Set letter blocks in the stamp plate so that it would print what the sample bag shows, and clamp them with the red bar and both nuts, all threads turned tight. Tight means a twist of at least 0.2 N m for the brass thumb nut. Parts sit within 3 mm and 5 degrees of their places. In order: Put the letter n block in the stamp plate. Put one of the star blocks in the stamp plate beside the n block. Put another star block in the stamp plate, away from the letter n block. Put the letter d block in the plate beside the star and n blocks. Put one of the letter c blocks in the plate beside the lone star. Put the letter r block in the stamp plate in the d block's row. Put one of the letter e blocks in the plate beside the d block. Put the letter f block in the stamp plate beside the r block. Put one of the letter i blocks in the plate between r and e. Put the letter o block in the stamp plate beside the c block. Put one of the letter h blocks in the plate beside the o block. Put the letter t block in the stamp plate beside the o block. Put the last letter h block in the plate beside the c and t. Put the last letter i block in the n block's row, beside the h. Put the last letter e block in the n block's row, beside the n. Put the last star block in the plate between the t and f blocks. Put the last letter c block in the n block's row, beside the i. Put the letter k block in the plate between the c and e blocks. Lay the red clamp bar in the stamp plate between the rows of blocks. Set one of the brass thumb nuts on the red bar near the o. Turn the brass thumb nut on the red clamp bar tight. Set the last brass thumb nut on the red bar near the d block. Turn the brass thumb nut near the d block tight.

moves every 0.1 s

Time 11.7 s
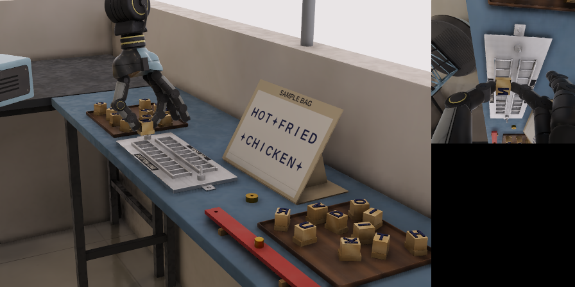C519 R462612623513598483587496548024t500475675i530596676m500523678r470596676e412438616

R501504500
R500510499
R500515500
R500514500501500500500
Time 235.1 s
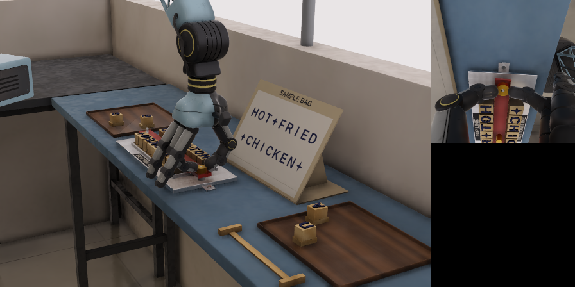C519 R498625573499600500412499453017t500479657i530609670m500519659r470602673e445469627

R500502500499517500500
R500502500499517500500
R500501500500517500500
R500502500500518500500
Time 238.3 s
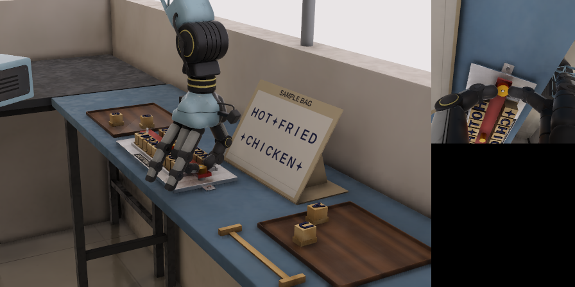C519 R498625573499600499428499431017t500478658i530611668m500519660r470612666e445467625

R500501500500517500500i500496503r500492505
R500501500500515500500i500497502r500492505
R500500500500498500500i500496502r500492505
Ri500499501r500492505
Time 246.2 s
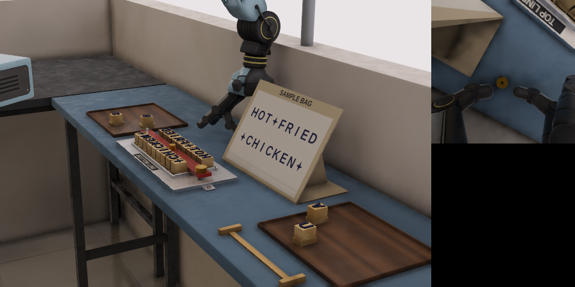C519 R525627640492599490414498551036t500469658i530623658m500528660r470624657e468472603

R498502497500504500500
R498503496500506500500
R498503496500506500500
R498503496501505500500
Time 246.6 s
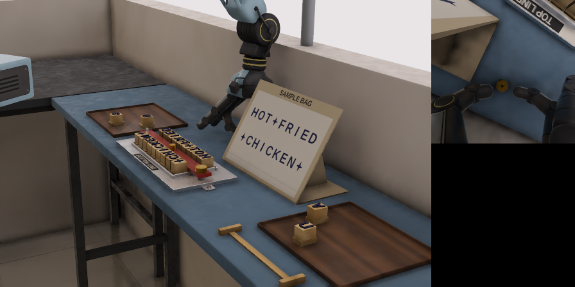C519 R525628638491599491417498556036t500469658i530623658m500528660r470624657e468472603

R499504498
R500505499500501500500
R499506500
R499506500
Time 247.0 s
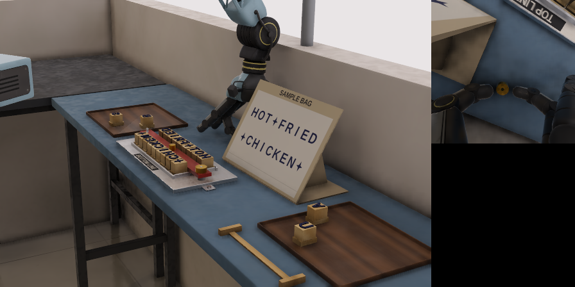C519 R524630637491599492420498559036t500469658i530623658m500528660r470624657e469473603

R500505500
R500506500
R500506500
R500500500
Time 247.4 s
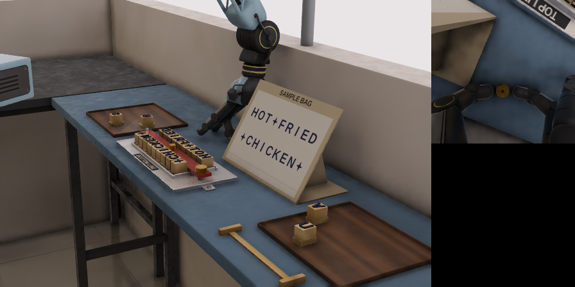C519 R524632637491599492419498559035t500470657i530623658m500529660r470624657e470474603

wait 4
Rt500499501
hold
hold
Rt500501501i500501499m500499500
Rt500504500m500496500
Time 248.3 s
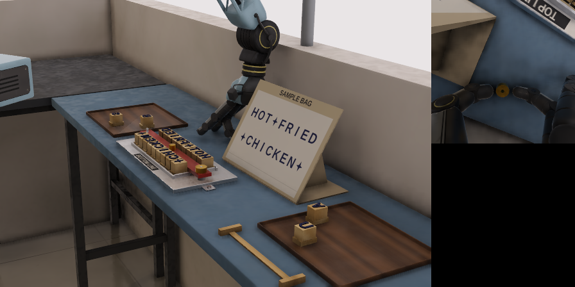C519 R524632637491599492419498559035t500470658i530623659m500528660r470624657e469474603

Rt500505500m500495500
Ri500502498m500495500
Rm500495500
Rt500502500m500495500
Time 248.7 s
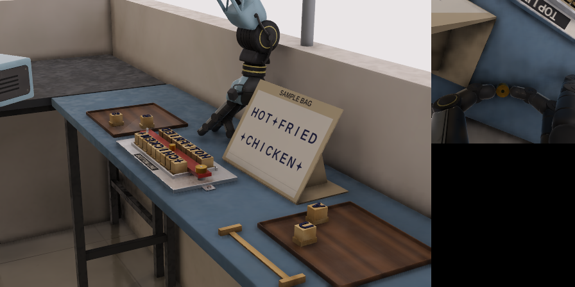C519 R524632637491599492419498559025t500474658i530622659m500522660r470624657e469474603

Rt500502500m500495500
Rt500503500m500495500
Rt500499500m500499500
Rt500501499i500501499m500497498r500497502
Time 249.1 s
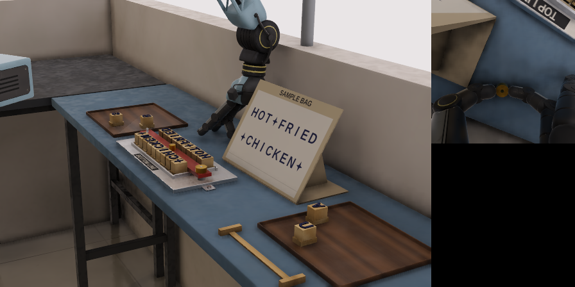C519 R524632638491599492419498559022t500475658i530622659m500520660r470624657e469474603

Ri500496503m500496498r500493506
R500499500t500503499i500494505m500495498r500492506
R500497500i500493505r500492506
R498494501i500496503r500492506
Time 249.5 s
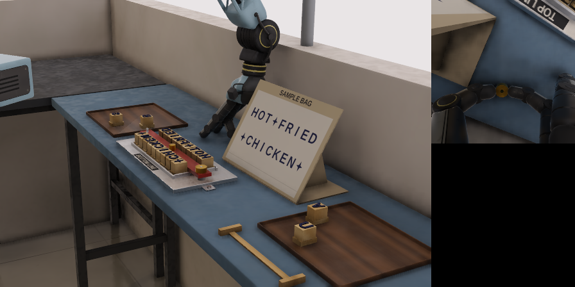C519 R524631638491599492419498559020t500475657i530612667m500519660r470616663e469474603

R496491504t500504499m500495498r500492505
R493486508i500501499r500492505
R490481509r500492505
R489475507500504500500
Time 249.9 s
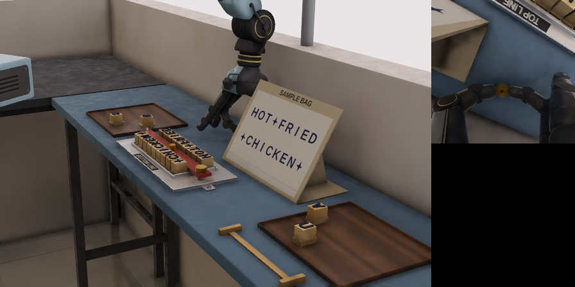C519 R521626640491599492419498559020t500475658i530608670m500519660r470608669e466469603

R488470503500509500500i500503498r500495503
R480474500500519500500r500495503
R470482500500529501500r500495503
R457491500499536501500
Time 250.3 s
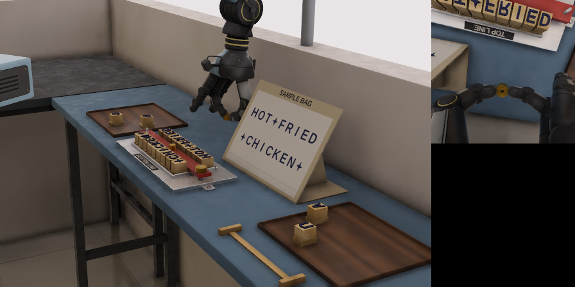C519 R511615641489599496444497583020t500475658i530609669m500519660r470601673e458459602

R446496501499540500500
R440499501500541500500e466476510
R440499500500541501500e466478509
R441499499500541501500
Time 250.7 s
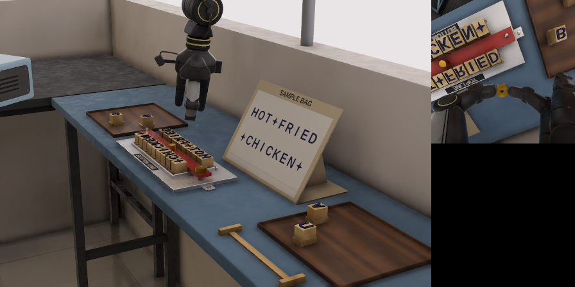C519 R488615641488599502495498600020t500475658i530610669m500519660r470600673e444449606

R441499500500541501500
R447501500500539501500
R458503500499536501500
R471505500499527501500
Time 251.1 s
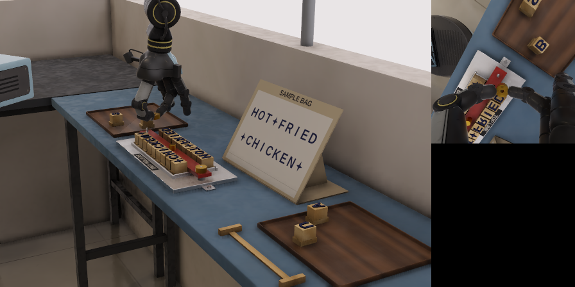C519 R465616641491599508556498583020t500475658i530610669m500519660r470600673e432442608

R482506501500516500500
R491508500500507500500
R497508500500502501500
R499506500
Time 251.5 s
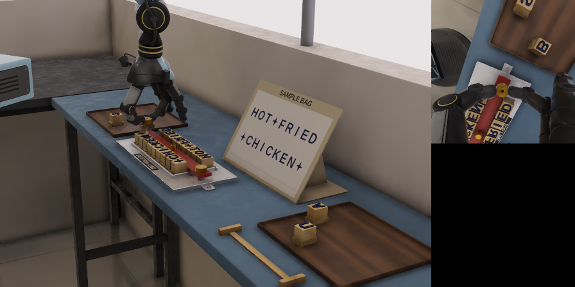C519 R461619641492599509565498576020t500475658i530610669m500519660r470600673e431443610

hold
hold
R500500500
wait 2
R500500500500501499500
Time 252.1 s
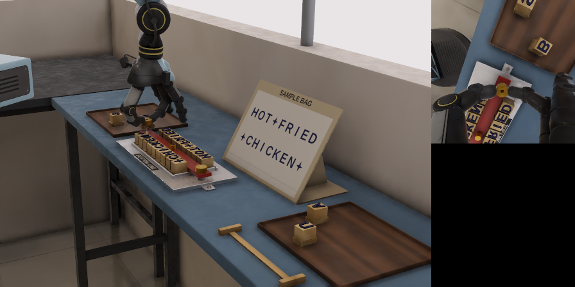C519 R461619641492599509565498576020t500475658i530610669m500519660r470600673e432443610

R500502500
R500504500
R501505499
R501505499
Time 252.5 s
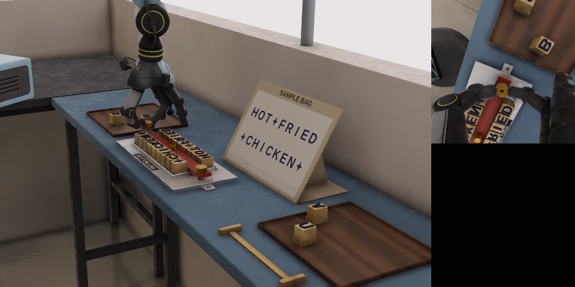C519 R461621641492599509565498576020t500475658i530610669m500519660r470600673e433444611

R500505500
R500506500
R500506500
R500505500
